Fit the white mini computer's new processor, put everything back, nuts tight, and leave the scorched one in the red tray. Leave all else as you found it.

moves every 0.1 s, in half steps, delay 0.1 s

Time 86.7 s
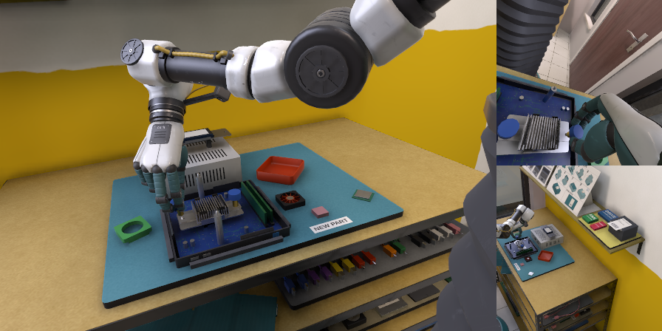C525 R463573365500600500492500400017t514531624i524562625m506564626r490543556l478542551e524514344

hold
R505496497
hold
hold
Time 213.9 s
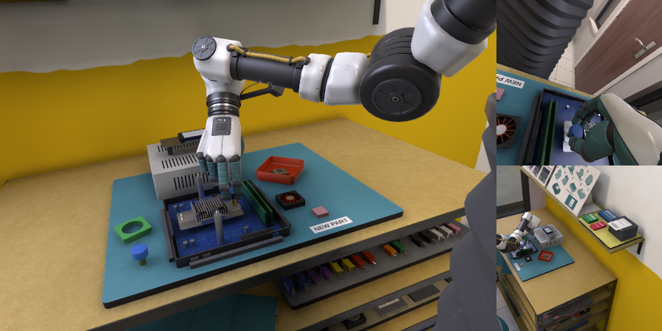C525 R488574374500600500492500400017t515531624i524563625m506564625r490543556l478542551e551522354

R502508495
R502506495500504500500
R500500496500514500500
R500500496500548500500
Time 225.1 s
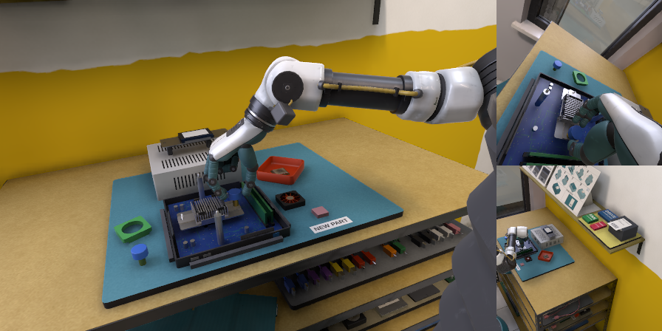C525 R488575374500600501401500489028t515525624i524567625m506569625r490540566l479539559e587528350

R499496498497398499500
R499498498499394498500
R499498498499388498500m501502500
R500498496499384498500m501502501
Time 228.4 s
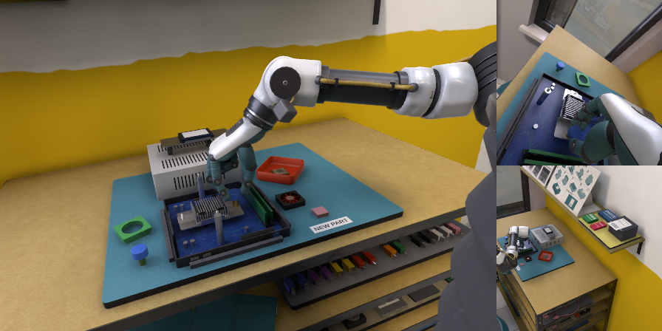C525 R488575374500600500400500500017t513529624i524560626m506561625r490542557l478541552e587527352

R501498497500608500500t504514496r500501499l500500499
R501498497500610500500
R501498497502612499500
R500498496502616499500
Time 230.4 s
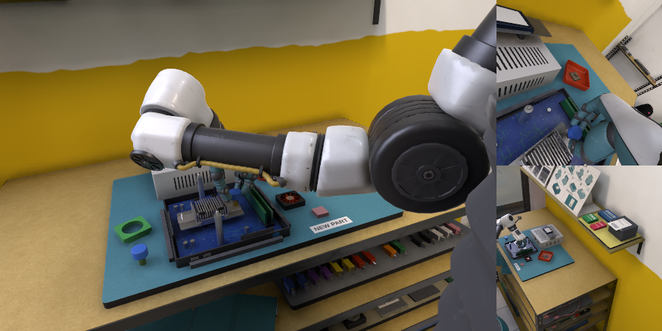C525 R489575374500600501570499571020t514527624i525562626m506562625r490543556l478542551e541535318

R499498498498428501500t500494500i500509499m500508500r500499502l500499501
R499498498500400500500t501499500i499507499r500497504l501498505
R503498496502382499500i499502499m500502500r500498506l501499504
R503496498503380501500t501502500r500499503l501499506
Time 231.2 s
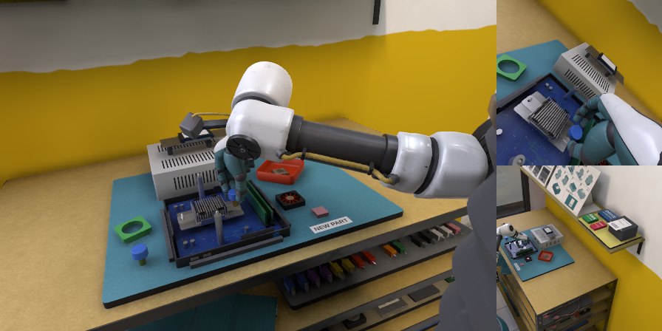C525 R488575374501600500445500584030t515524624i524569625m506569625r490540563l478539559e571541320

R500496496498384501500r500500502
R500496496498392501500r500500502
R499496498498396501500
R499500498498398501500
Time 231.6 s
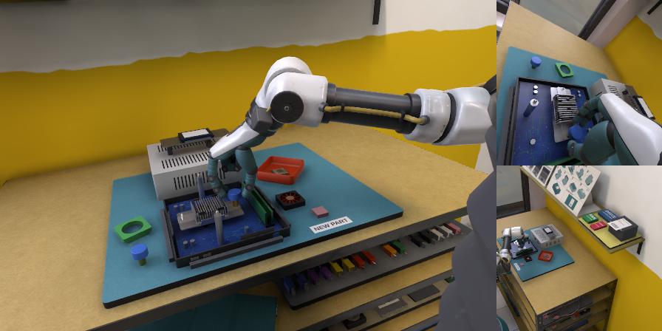C525 R488575374501600501402500521029t515524624i523568625m506569625r490540565l478539559e586534341

R499498498497400499500
R499498498497400499500
R499496498497398499500
R498496497497394499500
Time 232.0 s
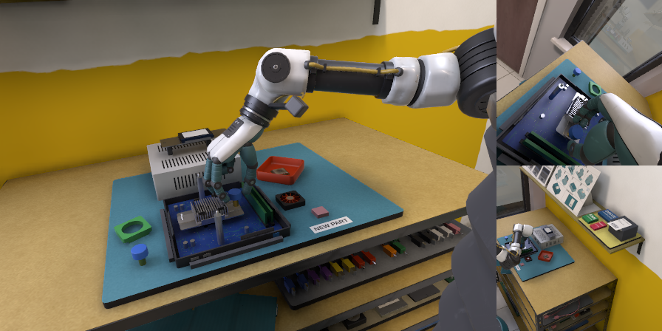C525 R489575374500600501411501454029t515524624i523569625m506567625r490540566l478539559e584524356

R498494497497388499500
R497494495497384499500m500503501
R497494495499386498500m500504501
R499494494499418498500
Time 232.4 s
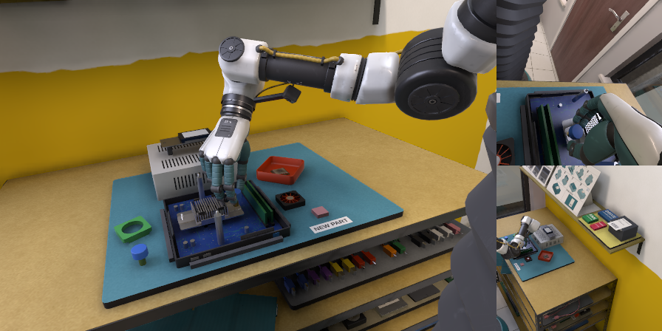C525 R488575374499600501467501406029t515524624i523569625m506568625r490540566l478539559e563523357

hold
hold
R506496499499500498500m500499500
hold
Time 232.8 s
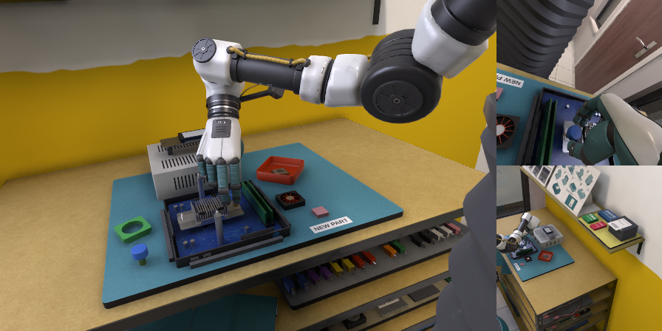C525 R488575374500600500492500400030t515524624i523569625m506570625r490540566l478539559e551523354

hold
Rt500504500i500496500m500495500
Rm500495500
Rt500504500i500495500m500495500
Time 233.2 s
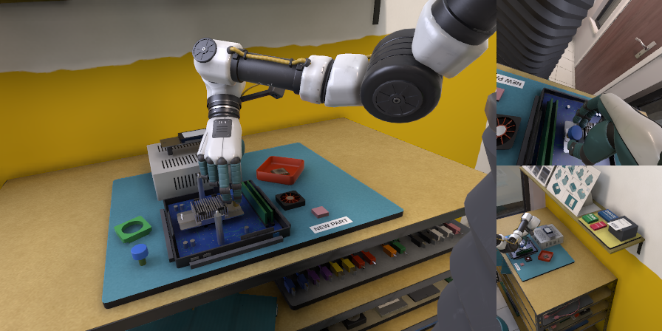C525 R488575374500600500492500400025t515526624i524567625m506567625r490540566l478539559e551523354

Rt500499500i500495500m500495500
Ri500495500m500495500
Ri500495500m500495500
Rt500504499i500499499m500498499
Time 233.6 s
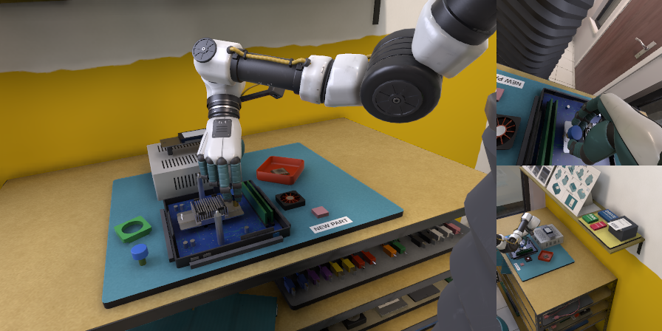C525 R488575374500600500492500400021t515526624i524562626m506561626r490540566l478539559e551523354

R502498499t501510498i499497498m500497497r500500498l500500498
Rt501515497i499495498m500495497r500500497l501500497
Ri499494498m500494497r500500497
R502496499500520500500i499493498m499493498r500500497l501501497
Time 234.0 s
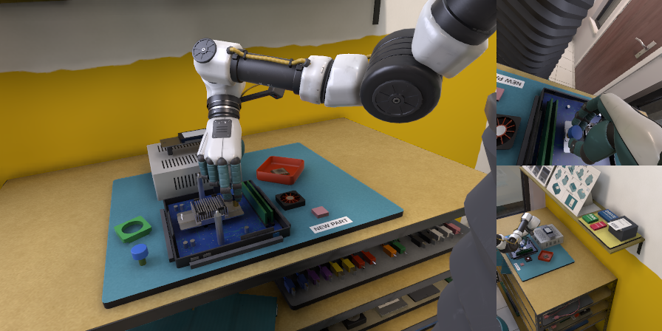C525 R488575374500600500492500400018t515528624i524562625m507561625r490540563l479539557e551523354

R502496499502560499500i499492498r500500497
R502498499503596501500r500500497l500500498
R502498499501612502500m500493497r500500497l500500498
R502498499499614503500
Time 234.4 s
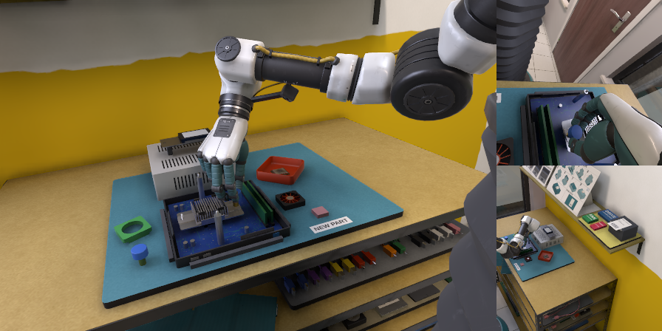C525 R488575374501600501451501413017t514529624i524561625m506561625r490540560l479540554e562523357

R501498497499610503500r500501498l500501498
R501498497501604502500
R501498497501600502500
R501498497500600500500t503512497m500492497r499501499l500501499
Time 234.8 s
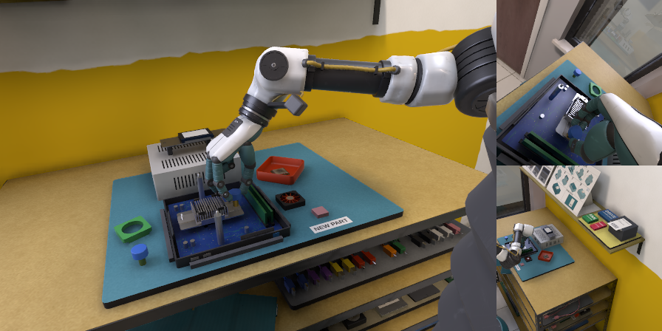C525 R488575374501600500405501468017t514529624i524561625m506561625r490541558l478541552e583524357

R501498497500602500500
R501498497501604502500
R501498497503608501500r500501499l500500499
R501498497502610499500
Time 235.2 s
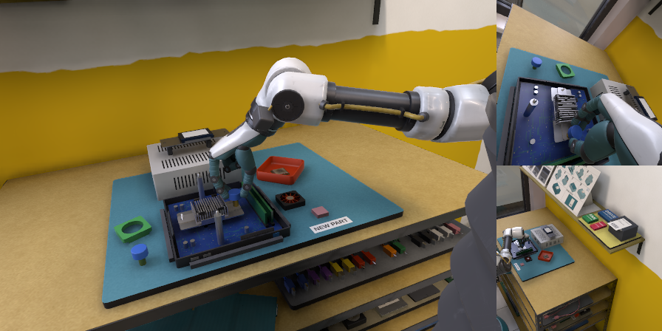C525 R488575374500600500407500537017t514529624i524561625m507561626r490542557l478542552e587533342

R501498497502614499500
R501498497502616499500
R501498497502616499500
R501498497500614500500
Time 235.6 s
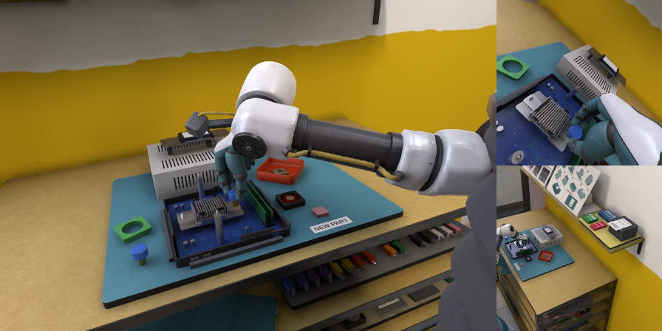C525 R488575375500600500459500591017t515529624i524561625m507561625r490542556l478542551e573541322

R501498497500614500500
R501498497499616498500t503513497r500501500
R500498496501616497500
R500498496501614497500
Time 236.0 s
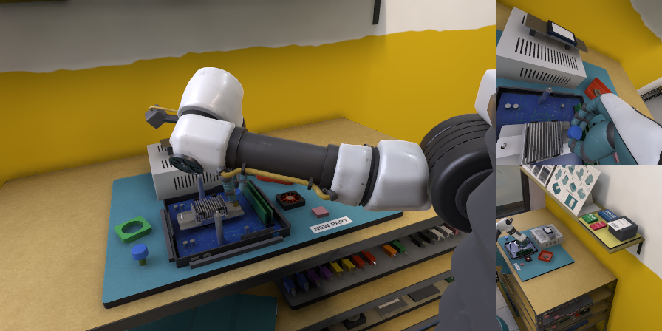C525 R489575375499600500534501594017t515528624i524561625m507561625r490543556l478542551e554540315

R500496496501584497500
R501496497499542498500
hold
hold
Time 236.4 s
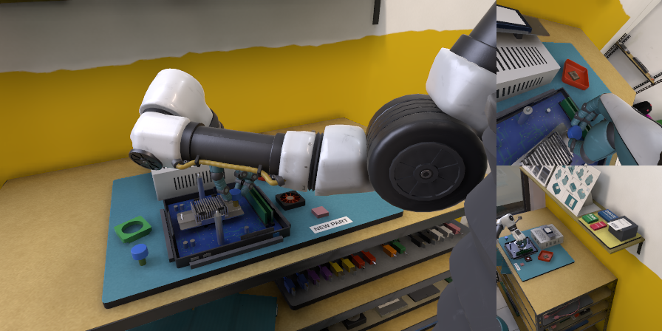C525 R489575374500600500574500568017t515528624i524561625m507561625r490543556l478542551e540535319

R501498497500496500500t503512497i498494498m499494498
R499498498500490500500t501506499i499497499m500497499
R499496498500478500500t500499500i500501500m500501500
R501498497500462500500t500497500i501502500m500503500
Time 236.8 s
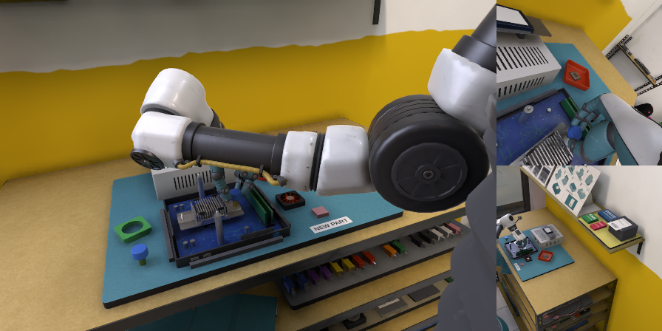C525 R489575374500600500571500571018t515528625i524561625m506561626r490543556l478542551e541535319

R501498497500430500500t500495500i500504500m500504500
R499498498500402500500t500495500i500507500m500508500r500499502l500499501
R501496497500384500500t500499500r500500504l501498505
R501496497501380502500i500503500m500503500r500499504l501499504
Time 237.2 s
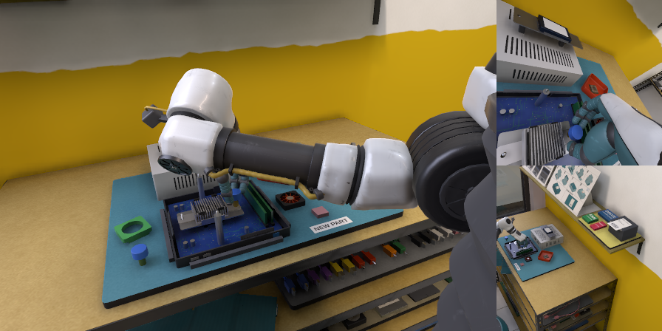C525 R488575374500600499526501596030t515523625i524568626m506568626r490543557l478541551e551539315

R501496497503378501500t500502500r500497505l501498504
R502496499503378501500r500497504l501498503
R499496498500380500500r500499504
R499498498498380501500r500500502l500500502
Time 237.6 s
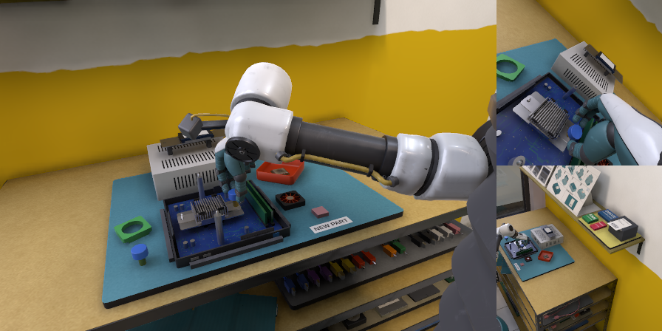C525 R489575374501600501447500585029t515525625i524569626m506569626r490540563l479538557e571542320

R498496497498386501500r500500502
R500496496498390501500
R498496497498396501500l500501501
R499498498498400501500i500501500
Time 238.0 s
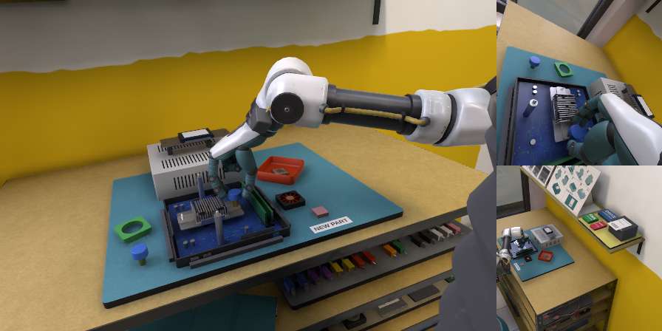C525 R488575374501600501403500523029t515525625i524568625m506569626r490540565l479538558e586534341

R499498498497400499500
R499498498497400499500
R497496499497398499500i500502501
R499496498499394498500i500501500m500501500
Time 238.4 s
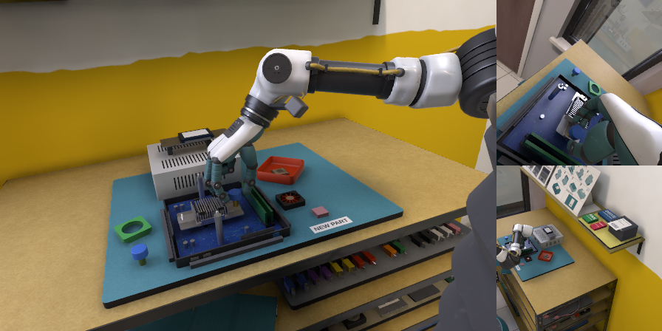C525 R489575374500600501410501456028t515525625i524569625m506567625r490540566l478539559e584524356

R498496497499388498500
R498496497497384499500i500499500m500503501
R498494497497382499500
R499494494497414499500m500503501
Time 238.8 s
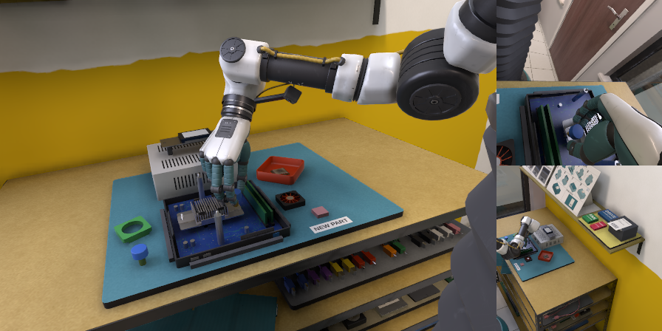C525 R488575374500600501465501406029t515525625i524569626m506568625r490540566l478539559e564524357

R502494495499460498500m500502500
hold
hold
Rm500499500
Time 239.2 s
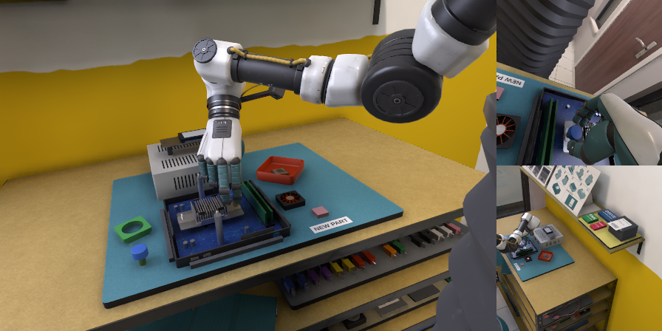C525 R488575374499600500492500400030t515525625i524569626m506570625r490540566l478539559e551523354

R501496497
Rt500504500i500495500m500496500
Rt500506500i500494500m500495500
Ri500494500m500495500
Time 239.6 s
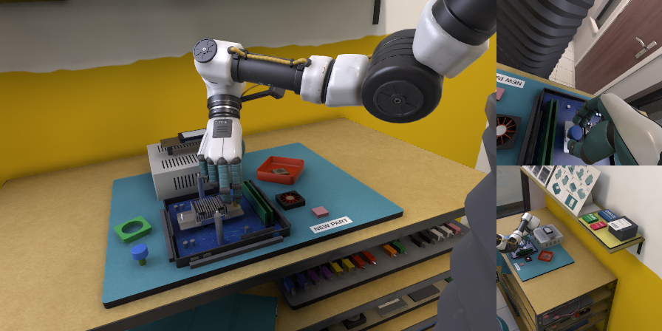C525 R488575374500600500492500400025t515527625i524566626m506568625r490540566l478539559e551523354

Rt500500499i500494500m500495500
R501498497i500493500m500495500
Ri500499500m500494500
Rt500503500i499496499m500499500
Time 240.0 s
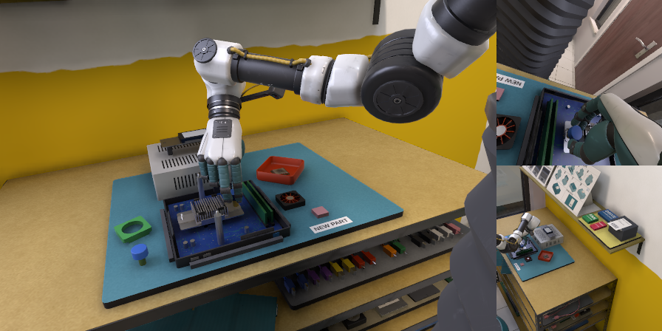C525 R488575374500600500492500400020t515526624i524561627m506562626r490540566l478539559e551523354

Rt501511498i499493498m500497498r500501499l500500499
Rt501516496i498491497m500495497r500500497l501500497
Ri498491497
R502496499500502500500t501515496i498490496m499493497r500500497l501501497
R502496499500534500500r500500497
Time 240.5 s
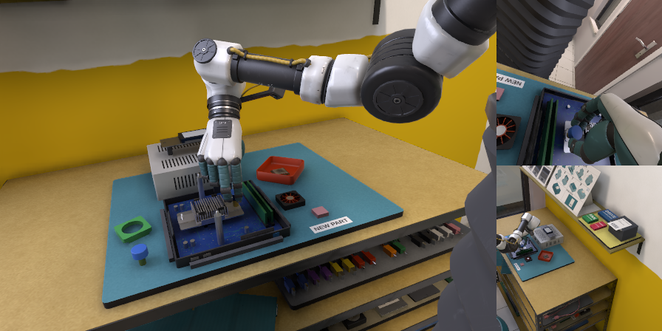C525 R488575374500600500492500400017t515528624i524560626m507561625r490540563l479539557e551523354

R500496500502576499500i498490497r500500497l500500498
R500496500500606500500t502516496i498489497m500492497r500500497l500500498
R502496499501614502500t502518495i498487496l500500498
R502496499501612502500t503520494i497486495m500490496r500501497l500501498
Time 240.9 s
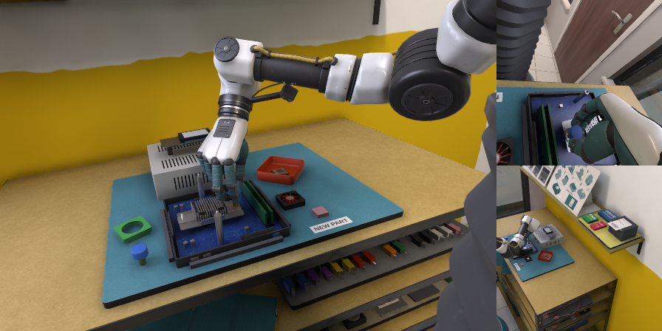C525 R488575374501600500452501412017t515529624i524560626m506561625r490540560l479540554e565523357

R501498497501608502500l500501498
R499498498501604502500
R501496497501602502500r499501499l500501499
R501496497501602502500
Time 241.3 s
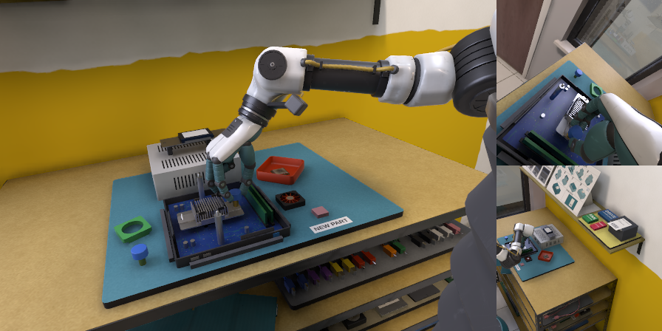C525 R488575374501600500406501467016t514529624i524560626m506561625r491541557l478541552e584524356

R501496497501602502500
R499496498501604502500r500502499
R499496498500608500500
R499496498502612499500
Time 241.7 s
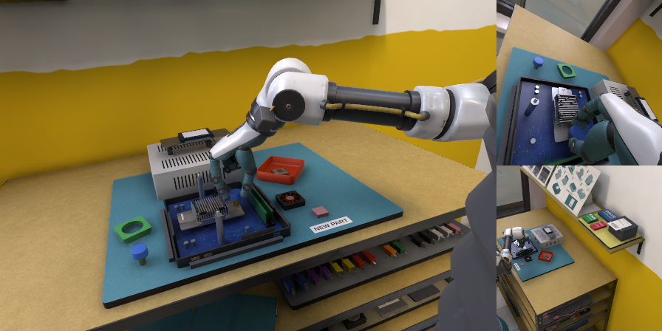C525 R488575374500600500406500535016t514529624i524560626m506561625r490542556l478542551e586534340

R499498498502614499500
R501498497502616499500
R501496497502614499500
R501496497499616498500
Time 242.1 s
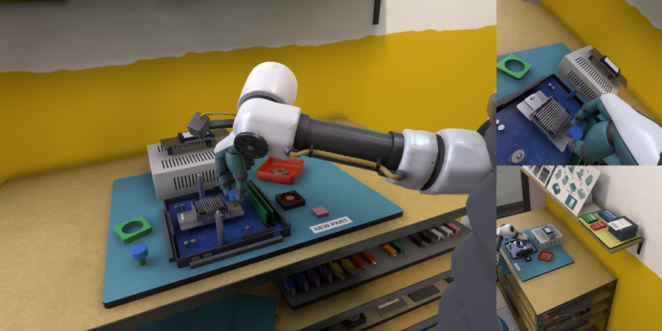C525 R488575375500600500457500590016t514529624i524560626m506561625r490543556l478542551e572541320

R501496497499616498500
R501498497500616500500
R500496496502612499500
R500496496501602497500
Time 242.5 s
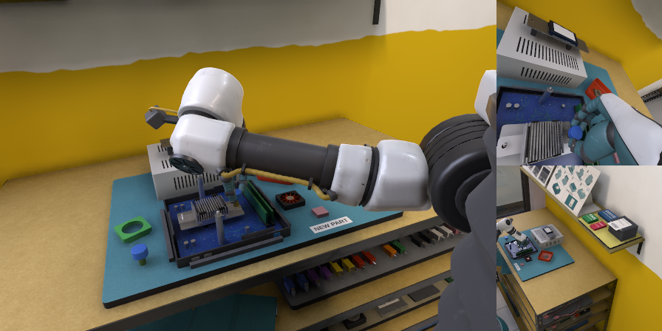C525 R489575375499600500534501594016t514529624i524560626m506561625r490543556l478542551e552539315

R500496496499566498500
R500496496499528498500
hold
hold
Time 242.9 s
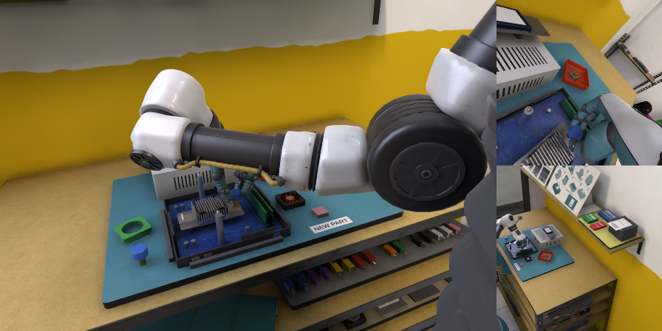C525 R489575375500600501574500568016t514529624i524560626m506561625r490543556l478542551e540535319

Rt503512497i498492498m500494498
Rt501504499i500497499m500498499
Rt500499500i500501500m500501500
Rt499497500i500503500m500503500
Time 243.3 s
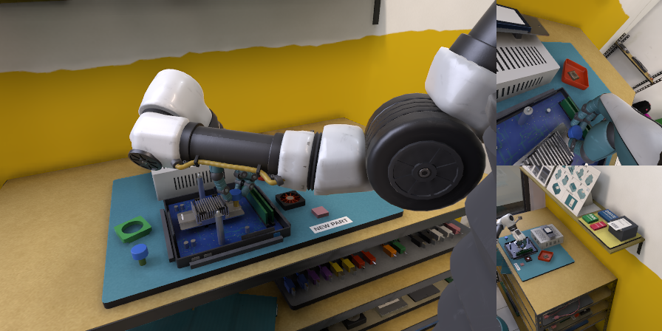C525 R489575374500600500574499568018t515528624i525561627m506562626r490543556l478542551e540534319

Rt499495500i499505500m500506500
Rt500490500i500512499m500510499r500499502l500500503
Rt501489500i499510498m500508499r500498506l500499504
Rt501490500i500505499m500503500r500499504l501497504
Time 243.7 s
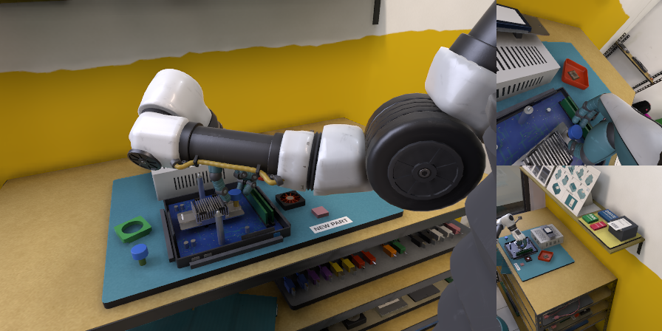C525 R489575374500600500574500568030t514525624i524570626m506570625r490542557l478542553e540534319

R499498498t502490501i500499500r500497504l501498504
Rt502490501r500498504l500500503
R498498497500490500500l500500503
R496500497500450500500t503490501
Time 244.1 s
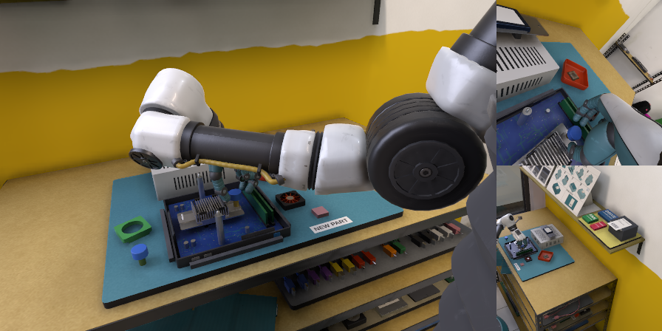C525 R489575374501600500573499568034t514522623i524571626m506571626r490539563l478540557e540534319

R498500497500408500500r500501502
R500500496500384500500t502490501l501500501
R502498495500380500500t502491501
R502496499501378502500t500498501
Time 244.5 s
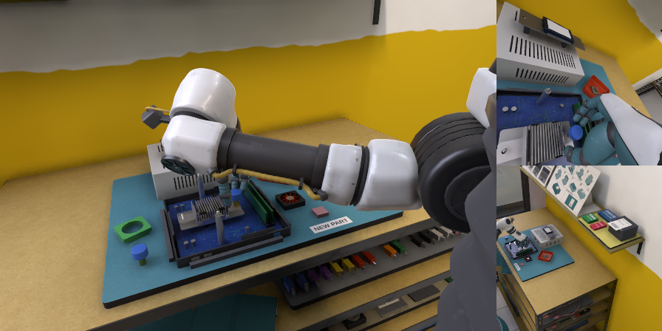C525 R488575374500600500521500598042t516514624i524571626m506571626r490540566l479539559e552539315

R502496499501378502500t499507500
R502496499501378502500t498509500
R501496497501380502500t499508500
R499496498501382502500t499504500
